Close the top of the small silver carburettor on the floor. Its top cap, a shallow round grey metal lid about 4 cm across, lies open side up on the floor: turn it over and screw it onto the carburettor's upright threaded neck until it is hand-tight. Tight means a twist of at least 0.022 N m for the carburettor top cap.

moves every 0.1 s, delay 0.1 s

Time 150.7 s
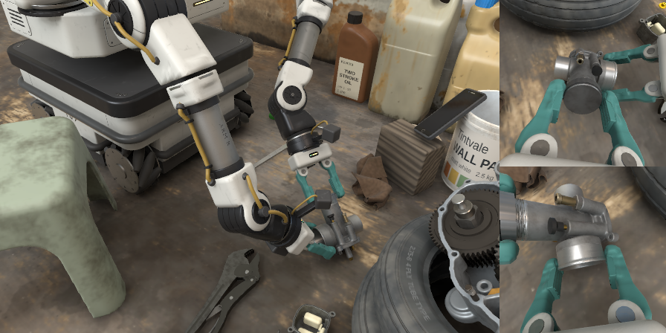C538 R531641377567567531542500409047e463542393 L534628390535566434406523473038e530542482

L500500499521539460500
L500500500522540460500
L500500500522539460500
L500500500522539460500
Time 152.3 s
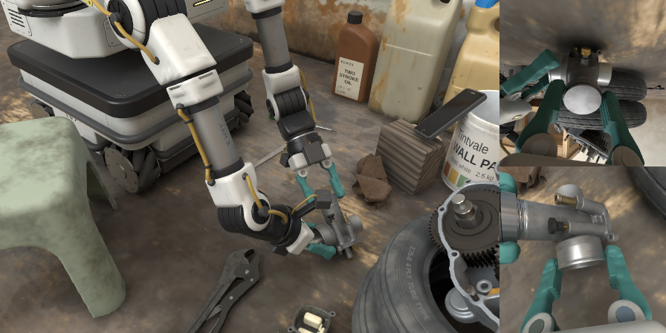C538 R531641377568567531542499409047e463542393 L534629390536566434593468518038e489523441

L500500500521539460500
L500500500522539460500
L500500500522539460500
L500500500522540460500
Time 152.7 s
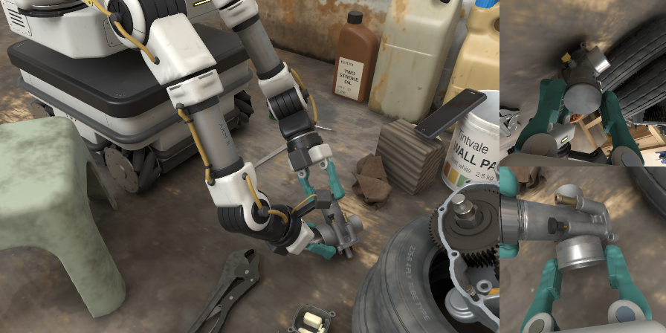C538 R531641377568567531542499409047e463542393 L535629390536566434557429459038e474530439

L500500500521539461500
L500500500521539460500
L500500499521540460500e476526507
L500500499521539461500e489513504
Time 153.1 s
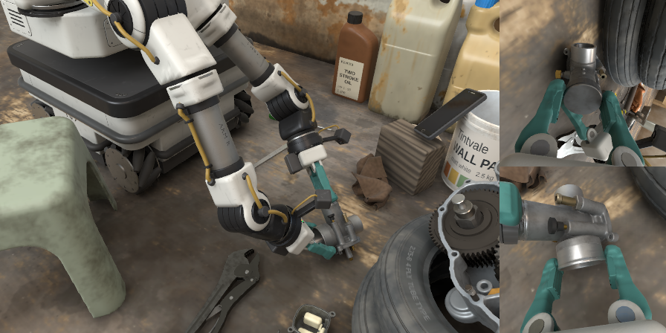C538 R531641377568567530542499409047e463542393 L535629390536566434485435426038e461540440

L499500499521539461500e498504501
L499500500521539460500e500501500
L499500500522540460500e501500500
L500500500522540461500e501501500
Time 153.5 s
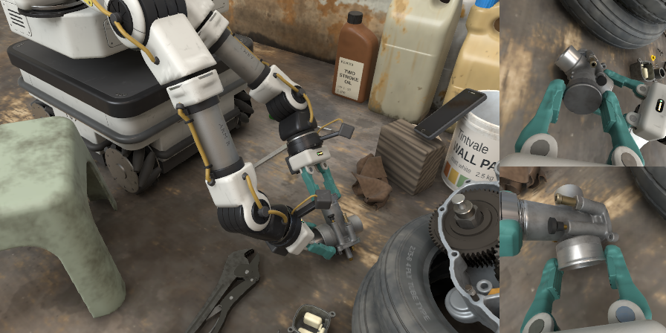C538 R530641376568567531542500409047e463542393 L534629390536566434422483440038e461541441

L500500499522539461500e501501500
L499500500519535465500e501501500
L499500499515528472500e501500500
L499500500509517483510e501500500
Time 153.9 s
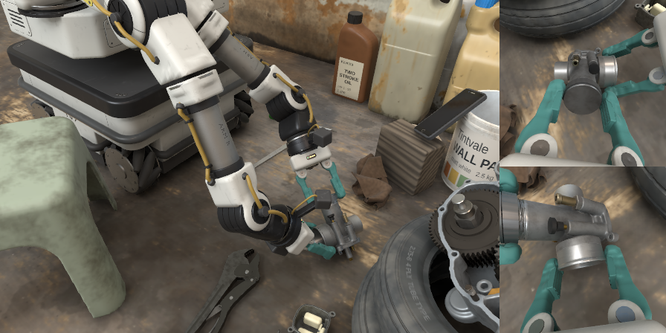C538 R530641376568567531542500409047e463542393 L534629390536566434408538489038e461541441

L499499501
L499499501498496504500
L500499501493487513500
L501498500488478522500
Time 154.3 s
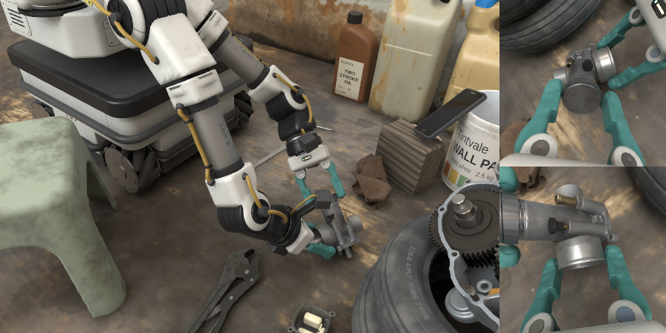C538 R531640377567567531541500409047e463542393 L534629390536566434410544496048e462539440

L501498500483469530500
L500498500480464536500
L500499501479462538500
L501499501479462539500
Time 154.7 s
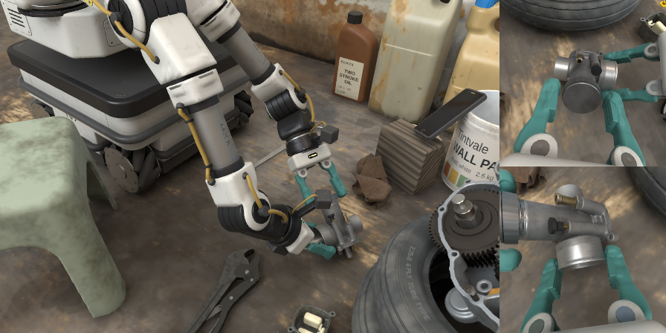C538 R531640377567567531541500409047e463542393 L534629390536566434413499451048e473530438

L501499500479462539500e541480505
L501498500479462538500
L500499500479462538500
L500499501479462539500
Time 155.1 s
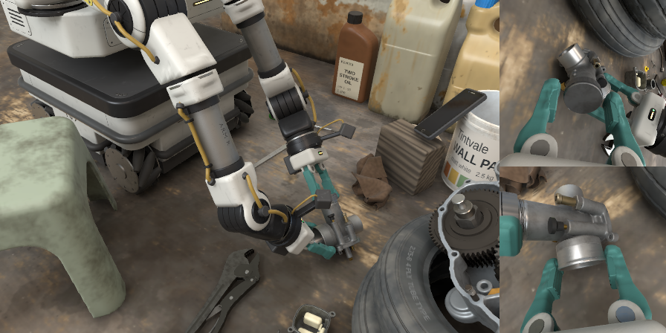C538 R531640377567567531542500409047e463542393 L534629390537566434464445425048e488523441

L500499500479462539500e542493516
L500499501479462538500
L500499500479463538500
L500500501479463538500
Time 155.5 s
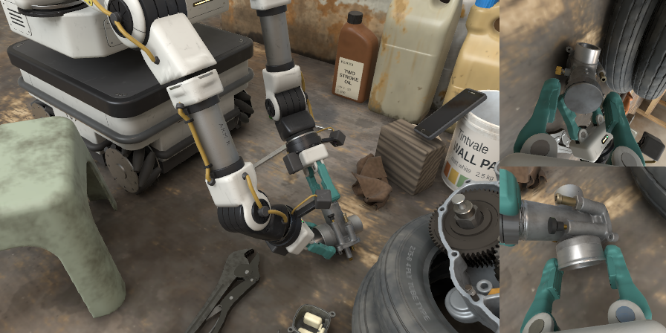C538 R531640377567567531542500409047e463542393 L534629390537566434537425445048e503520447

L500500501479462539500
L499500501479462539500
L499500500479463538500
L500500501479463537500e531515529
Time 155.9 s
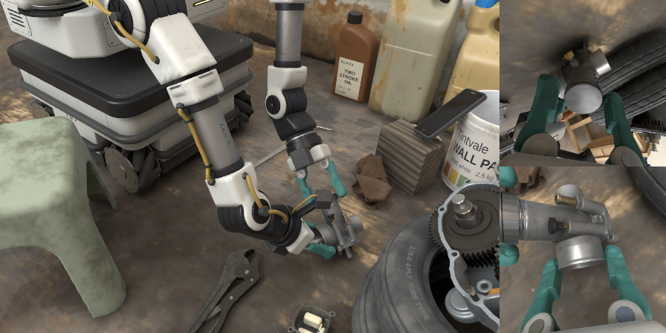C538 R531640377567567531542500409047e463542393 L534629390536566435587452500048e515522456

L500500501479463538500
L500499501478462539500
L499500500478462538500
L499500500479463538500
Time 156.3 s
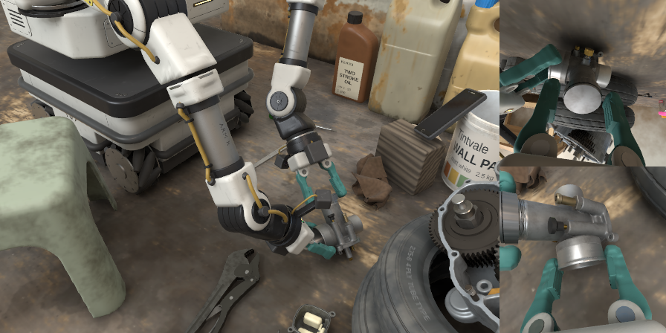C538 R531640377567567531542500409047e463542393 L534629390536566434584508554048e526530468

L499500500479463538500
L499499500479462538500e511533533
L499499500479462538500
L500499500478462538500
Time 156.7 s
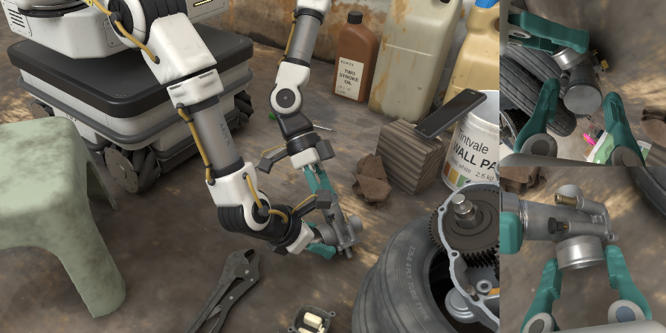C538 R531640377567567531541500409047e463542393 L534629390536567435529558576048e530541480

L500500500478462538500
L500500500479462537500
L500499501479462537500
L500499501478462537500e490529519
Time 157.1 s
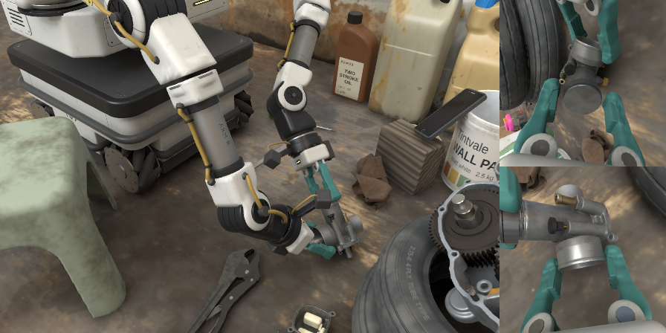C538 R531640377568567531542500409047e463542393 L534629390536567435456574551048e528556491

L500499500478462537500e494515509
L500499499479463537500e499503501
L500499500479462538500e500499499
L500499501479462538500e500500500
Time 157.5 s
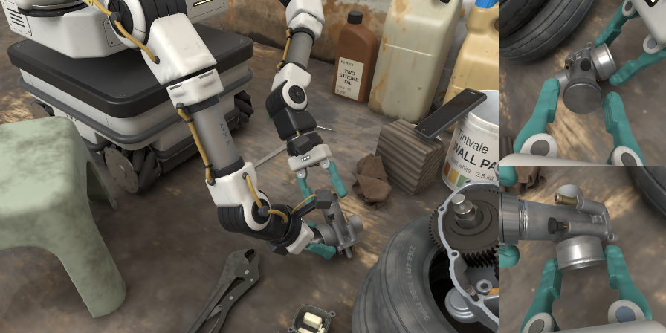C538 R531640377567567531542500409047e463542393 L534629390536566434410544496048e527559494

L500499501479461538500e500501500
L500499500481466534488e499503501
L500499500485474526500e499502500
L500499500491484516500
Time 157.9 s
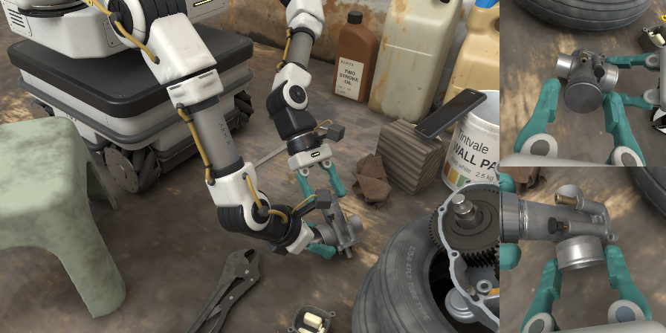C538 R531640377567567531542500409047e463542393 L534629390536566434416491446048e527560494

Le500500499
L500499500499498502495
hold
hold
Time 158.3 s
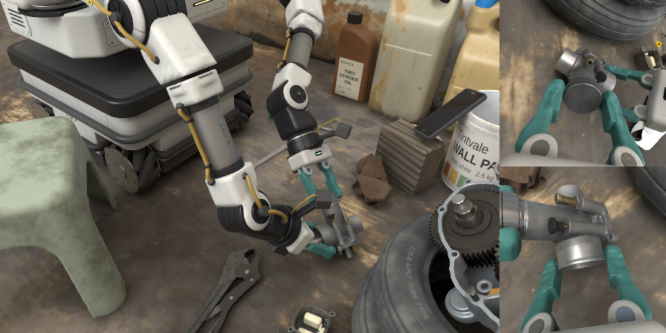C538 R531640377568567531541500409047e463542393 L534629390536566434424480439039e527560494

hold
hold
L499499500504508492500
L499499500509516483500
L499499500515527473500
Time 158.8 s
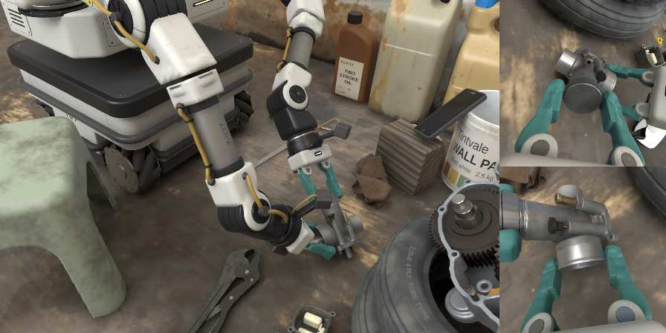C538 R530640377568567531542500409047e463542393 L534629390536566434416492446039e528557492

L499499500519534467500
L500499500521537463500
L499499500521538462500
L499499500521538462500
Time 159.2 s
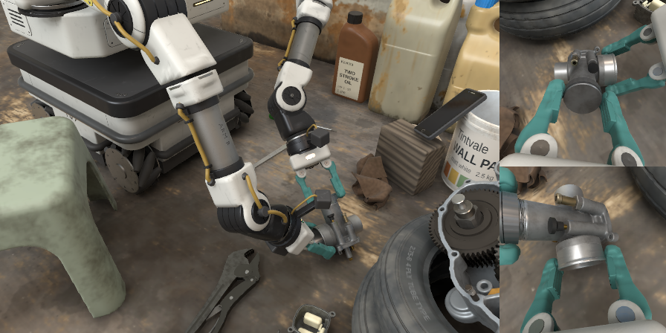C538 R530641377568567531542500409047e463542393 L534629390536566434410544496039e530543482

L499500500521538462500
L500500500521538462500
L500500500521538462500
L499500500521538462500
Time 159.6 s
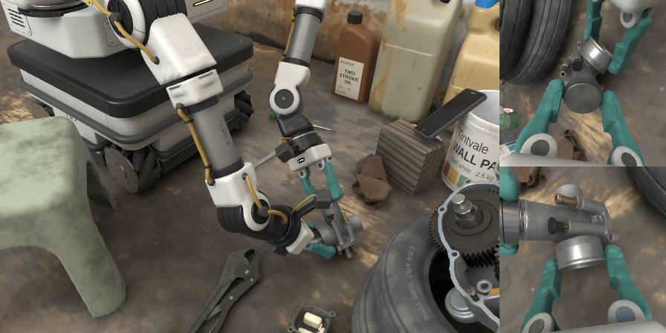C538 R530641377567567531542499409047e463542393 L534629390536566434457574551039e526531470

L499500500521538462500
L499500500521538462500
L499500500521538462500
L499500500521538463500
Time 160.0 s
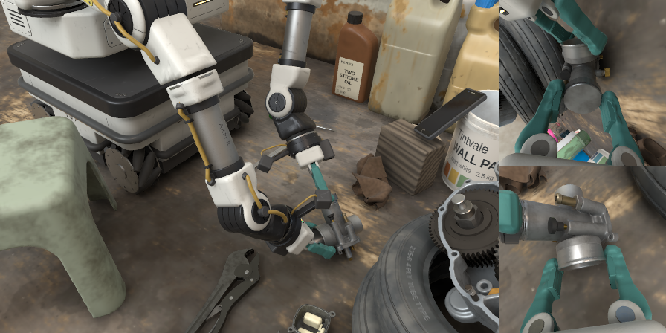C538 R530640377567567531542500409047e463542393 L534629390536566434530559575039e517523458

L499500500521538462500
L499500501521538462500
L499501501521538462500
L500500501522538461500
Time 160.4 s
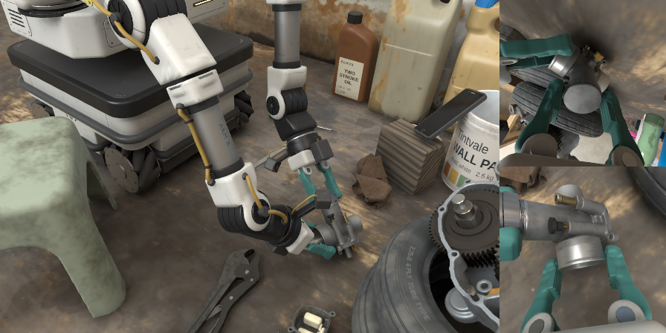C538 R530640377567567531542500409047e463542393 L534629390535566434585508553039e505520449

L500500501521537461500
L500500500521538461500
L500500500521538461500
L500500500521538461500
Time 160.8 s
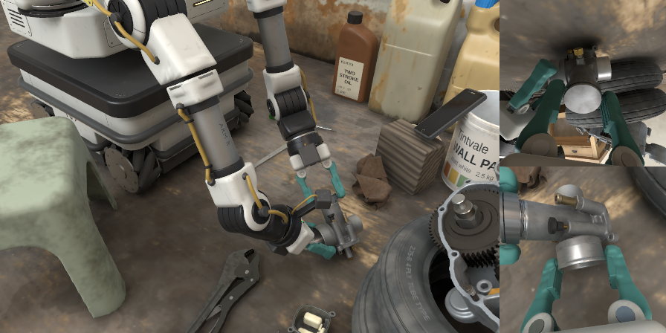C538 R531640377568567531542500409047e463542393 L534629390535566434587451498039e491522442

L500500501521537462500
L500500501520537461500
L500500500520538462500
L500500500521538461500
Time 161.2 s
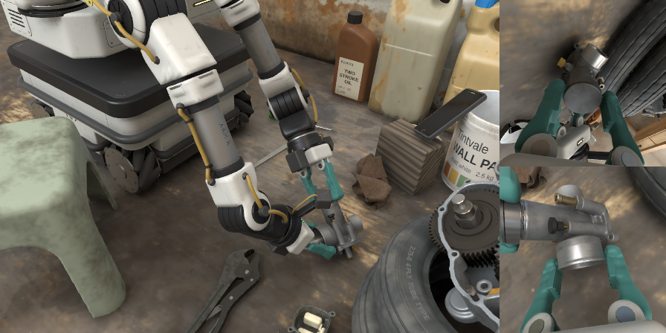C538 R531640377568567531542500409047e463542393 L535629390536566434536425444039e477528439

L500500500521538462500
L499500500520538462500
L499500500521538462500
L499500500521538461500e476524507
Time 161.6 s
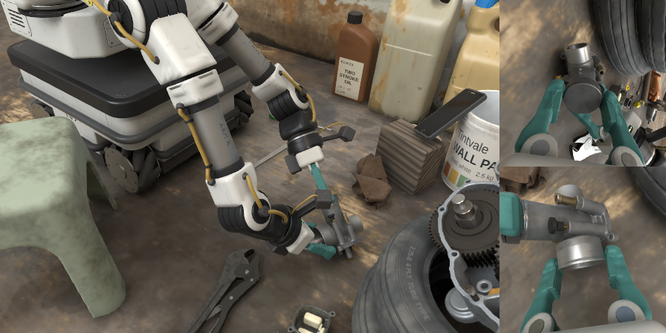C538 R531640376568567531542500409047e463542393 L535629390536566434463445425039e463538440

L500500500520538462500e491511504
L500500500520539462500e500503501
L500500500521538462500e501501500
L499500500521538461500e502499499
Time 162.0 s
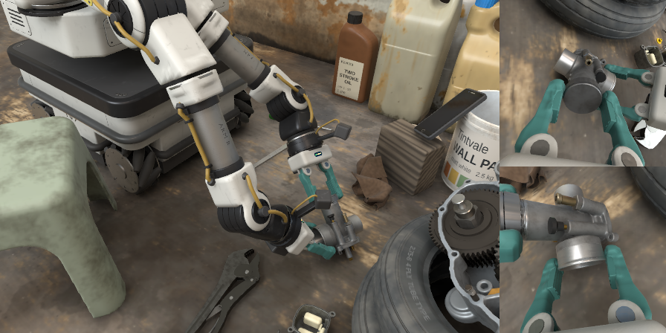C538 R530641376568567531542500409047e463542393 L534629390536566434413498451039e460541441

L500500500520537462500e503498499
L500500500517531469500e501500500
L500500500513523477510e501500500
L500500500507512488509
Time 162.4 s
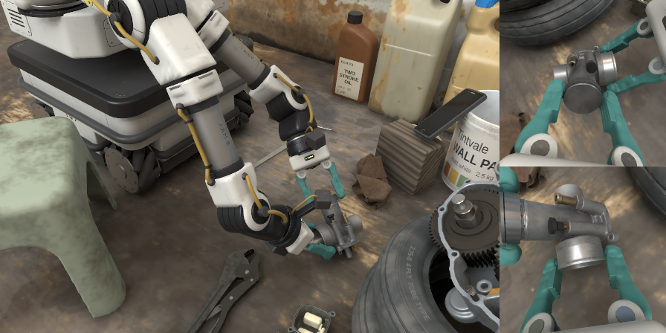C538 R530641376567567531542500409047e463542393 L534629390536566434411545496039e461541441

L500500500501502498500
L500500500495491508500
L500500500490482517500
L501498500485473526500
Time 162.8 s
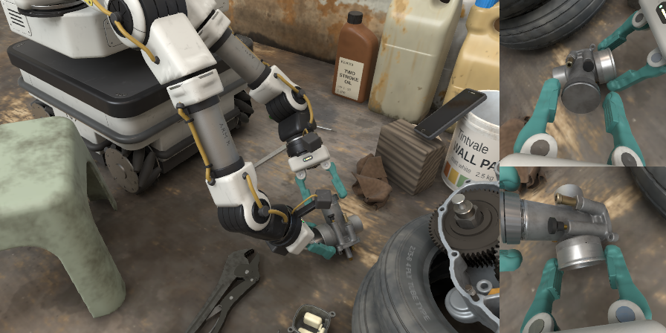C538 R531640377567567531541500409047e463542393 L534629390536566434408538487048e463538440

L501498501482467533500
L500499501480463537500
L500499500479462538500
L500499500479463538500e539479503
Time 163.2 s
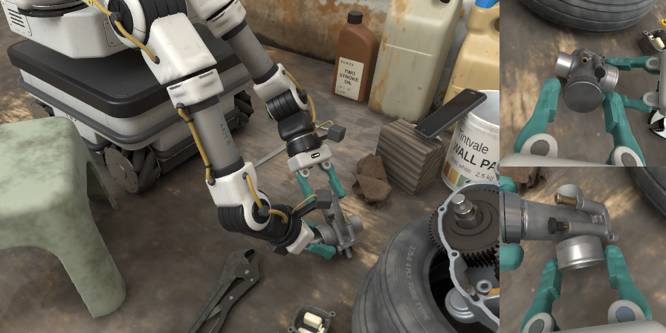C538 R531640377567567531541500409047e463542393 L534629390537566434421484441048e475529439

L501498500480463538500
L501498501480463538500
L500499500480463538500
L500500501479463537500e540493514
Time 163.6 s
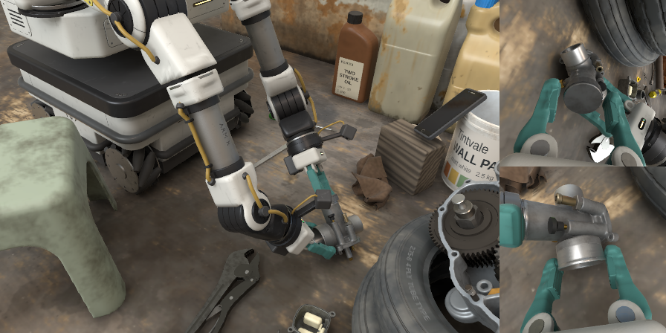C538 R531640377567567531541500409047e463542393 L535629390536566434480437425048e490522442

L500499500479463537500
L500499501479463538500
L500499500480463538500
L500500501480463538500
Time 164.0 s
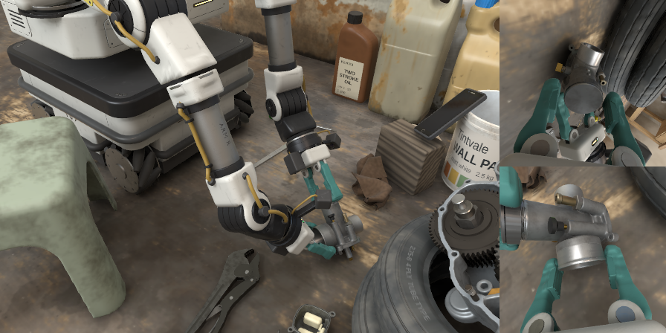C538 R531640377567567531542500409047e463542393 L535629390536566434551427454048e504521448

L499500501479463537500
L499500501479463537500
L500500500479463537500
L500500500479463538500e530517530
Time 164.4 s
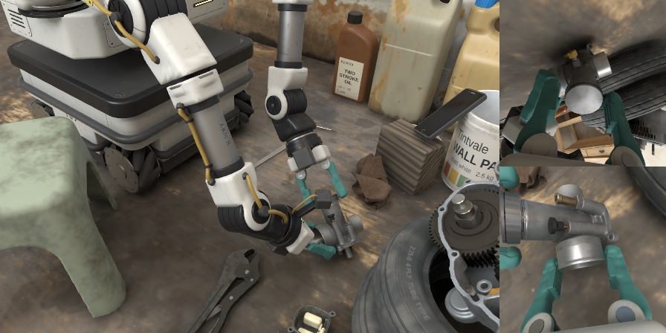C538 R531640377567567531541500409047e463542393 L534629390537566435591460511048e516523457

L499500501479463538500
L499499501479463538500
L499500501479463537500
L499500500479463537500
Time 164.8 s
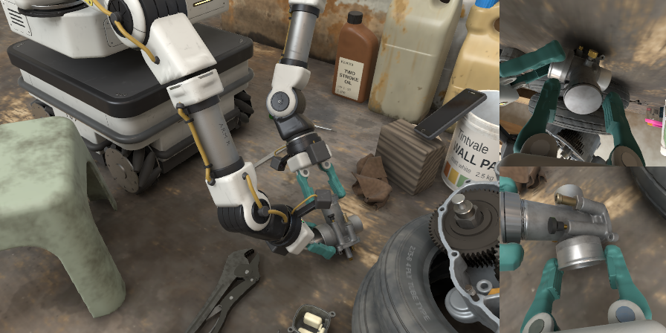C538 R531640377568567531541500409047e463542393 L534629390536566435578517561048e526531468

L499500500479463537500
L500499500479463537500e511533534
L500499501478463538500
L500499500478463537500
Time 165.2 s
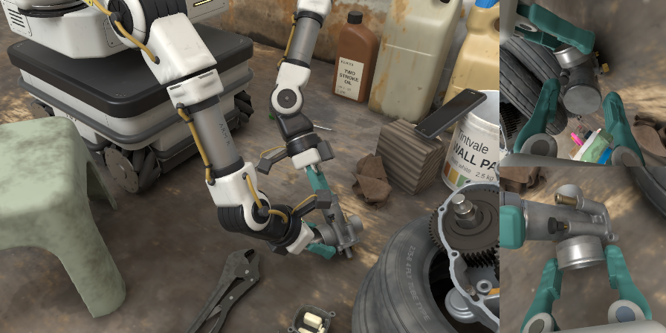C538 R531640377568567531541500409047e463542393 L534629390536567435518564575048e530543481

L499499500479463537500
L500500500479463537500
L500499500479463537500
L500499500479463536500e490525515
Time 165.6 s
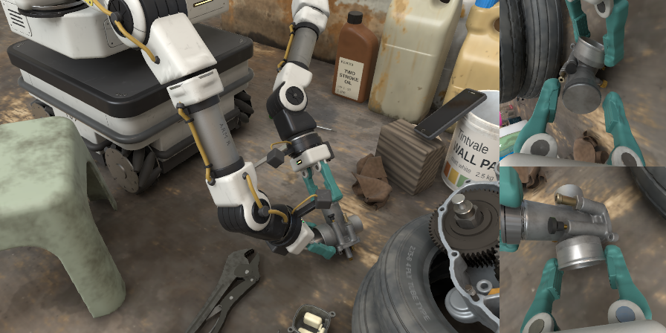C538 R531640377567567531541500409047e463542393 L534629390536567434447572545048e528557492

L500499500479463536500e495510506
L500499500479462537500e499501500
L500499500479462538500e500501500
L500499500479462538500e499503502
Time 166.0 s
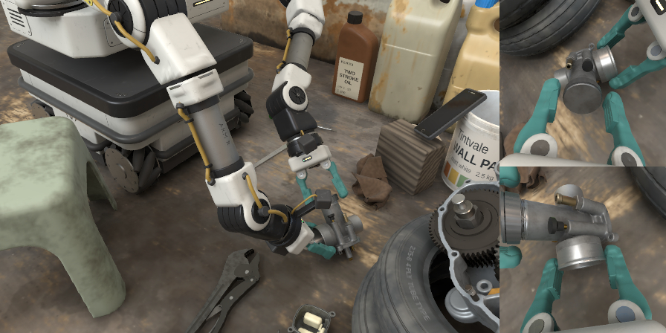C538 R531640377568567531541500409047e463542393 L534629390536566434408538489048e527559493

L500499500479462537500e499503502
L500499501479462537500e500500500
L500499500480464536488e500498499
L500499500484471529500e501497498
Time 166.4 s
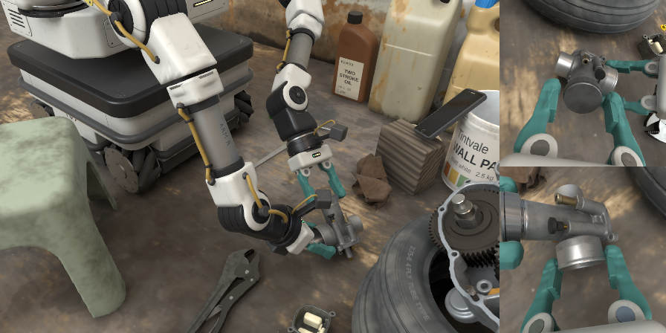C538 R531640377567567531541500409047e463542393 L535629390536566434423482439048e527560494

L500499500488479521500e501498498
L500499501494489511500
hold
L500499500500499501500
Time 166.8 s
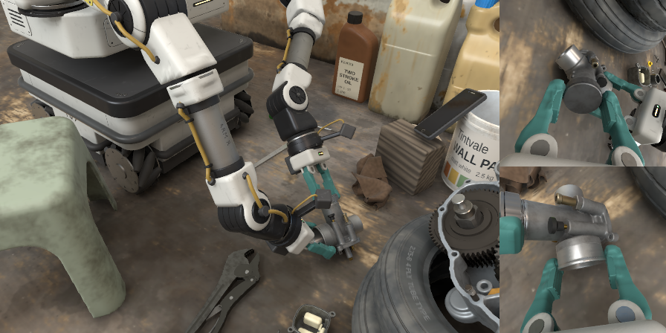C538 R531640377567567531542500409047e463542393 L535629390536566434441461429039e527559493

hold
L500499500500500500497
L500499500500500499497
hold
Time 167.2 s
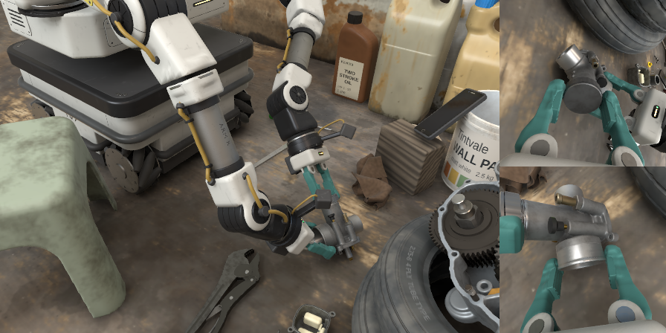C538 R531640377568567531542500409047e463542393 L535629390536566434441461429038e527559493

L500499500500500500500
hold
hold
L500499500504508492500
L500499500509517483500
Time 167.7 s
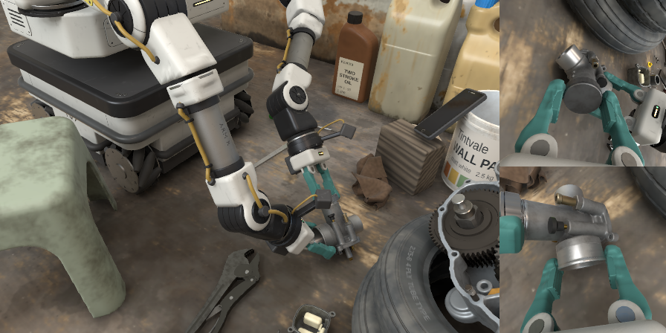C538 R531640377568567531541500409047e463542393 L535629390536566434441461429038e527559493

L499499500515527473500
L499500500518533467500
L499500500520537463500
L499499500521537462500
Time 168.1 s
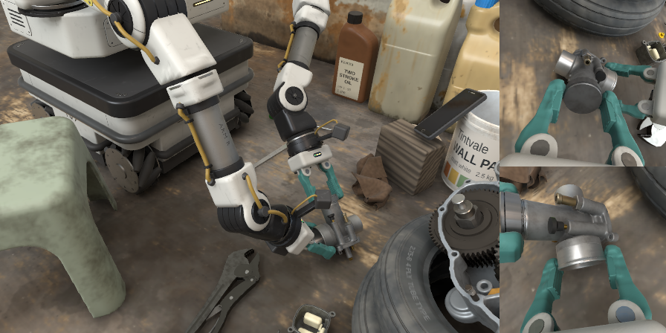C538 R530641377568567531542500409047e463542393 L534629390536566434411503455038e530547485

L500499500521537462500
L500499500521537463500
L500500500521538462500
L499500500521537463500
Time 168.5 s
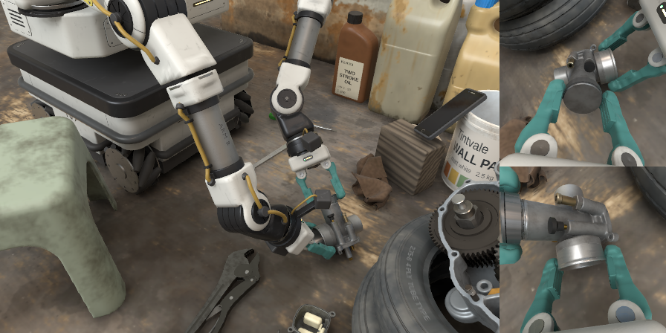C538 R530641377568567531542500409047e463542393 L534629390536566434418556511038e528534473

L499500500521537462500
L499500500520537463500
L499500500521538463500
L499500500521538462500
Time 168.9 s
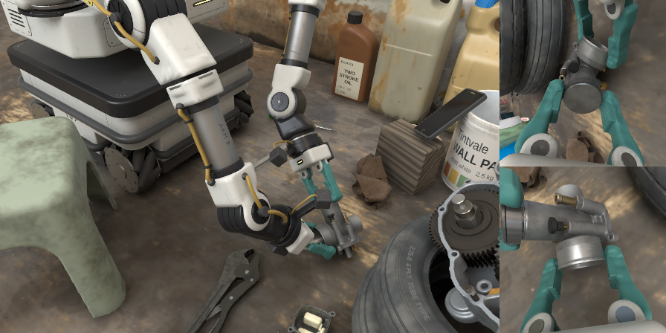C538 R530640377568567531542499409047e463542393 L534629390536566434474575560038e520525461

L499500500521537462500
L499500500520537463500
L499500500521537463500
L499501501521537463500e464496476
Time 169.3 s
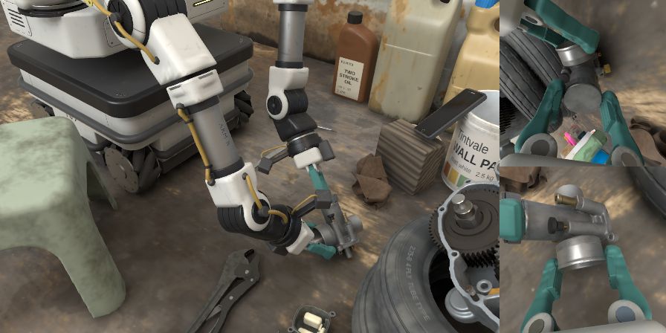C538 R531640377568567531542500409047e463542393 L535629390536566434545550574038e509521451

L499501501521537462500
L499501501520537463500
L499501501521537463500
L500500501521537462500
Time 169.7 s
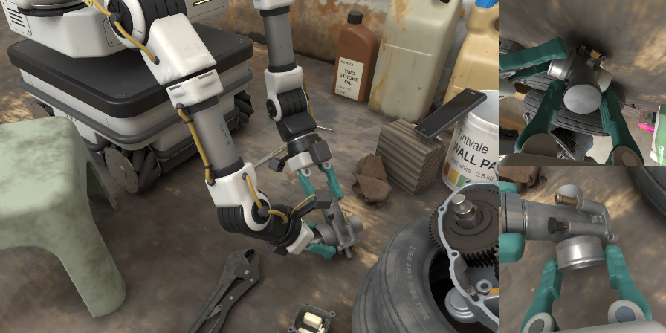C538 R530640377568567531542499409047e463542393 L535629390535566433590496543038e495522443

L500500501521537462500
L500500501521537462500
L500500501520536462500
L500500501520537462500
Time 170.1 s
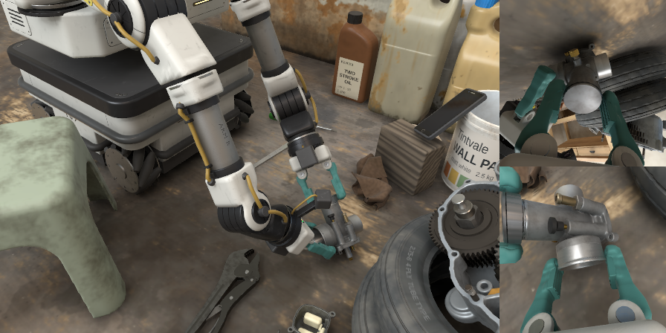C538 R531640377568567531542500409047e463542393 L535629390535566434581443486038e481526439

L500500501520537463500
L500500500520537463500
L500500500520536462500
L500500500520537462500
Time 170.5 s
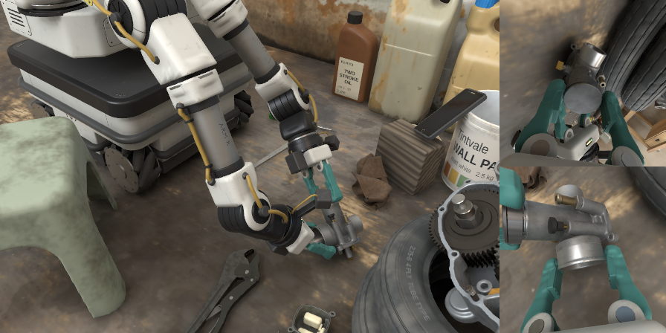C538 R531640377568567531542500409047e463542394 L535629390535566434525425438038e467535439

L500500500520537462500e476525507
L500500500520537462500e486515505
L499500500520537462500e495506502
L499500500520537463500e501500500
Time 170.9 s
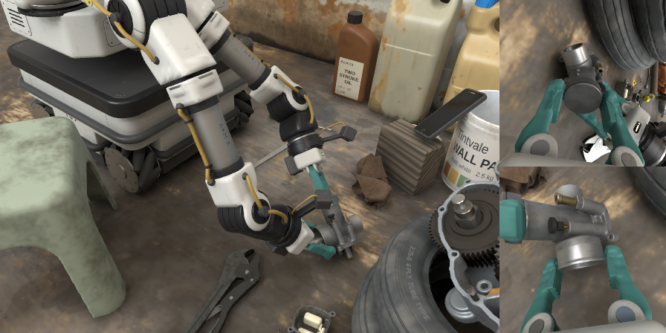C538 R531640376568567531542500409047e463542393 L535629390536566434453451426038e460542441

L500500500521538462500e503498499
L500500500521537463500e502498499
L500500500521538462500e500499500
L499499500520537463500e503499499
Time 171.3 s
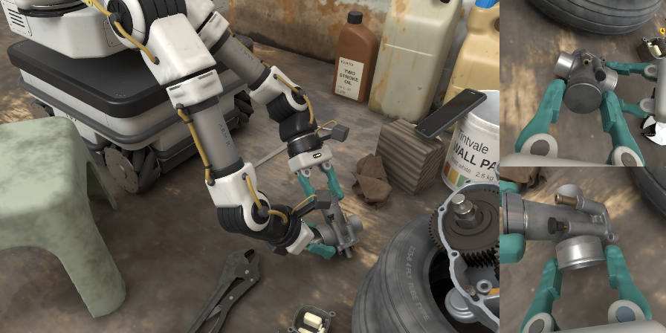C538 R530641376568567531542500409047e463542393 L535629390536566434410507458038e461541441

L499500500517531469500e501499500
L499499500512523477510e501500500
L500499500506512488500
L500499500501501498500
